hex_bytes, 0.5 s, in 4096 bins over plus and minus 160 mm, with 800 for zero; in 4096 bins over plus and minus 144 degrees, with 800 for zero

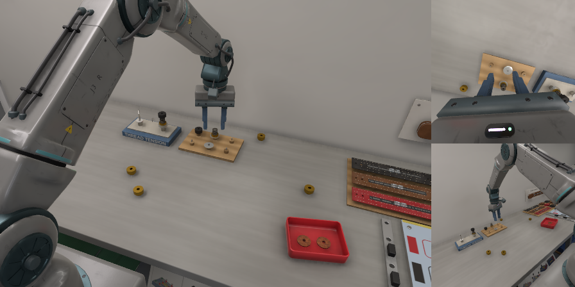R 8 499 790, 0 100 -1, -100 0 -2, 41. Base. Camera 1435, 2 58 81, 100 -3 0

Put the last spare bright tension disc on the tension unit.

7048A0A138008037EEA06800800800
